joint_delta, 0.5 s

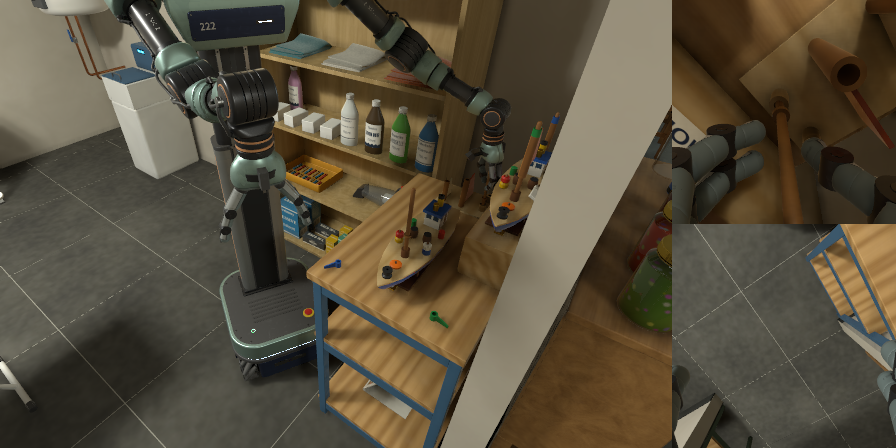R joints 46 -18 63 -13 -110 -82, 615 -88 350, 0 0 -100, 0 100 0, 126, tips 0 -75 146, 12 74 147, -12 74 147. L joints 11 46 42 44 -61 -43, 376 683 113, 4 13 -99, -98 18 -2, 25, tips 0 21 145, 12 -21 146, -12 -21 146. Torso joints 929. Base. Camera 1173 -185 785, -73 30 -62, 39 92 0

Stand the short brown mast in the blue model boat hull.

Ri500500500m500500500 L500500500500500500485t500491500i500507500m500507500 B500500500
